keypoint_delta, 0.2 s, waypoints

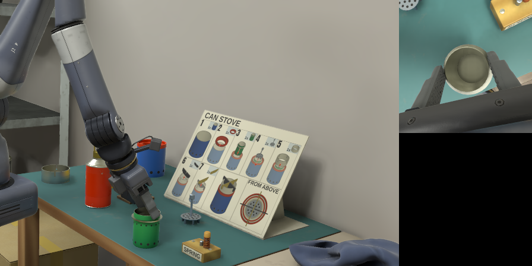R -91 471 1357, 43 87 25, 51 -1 -86, 60. Camera 558, 1 21 98, 100 -6 0

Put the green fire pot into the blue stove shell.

R500496501505499494496499508
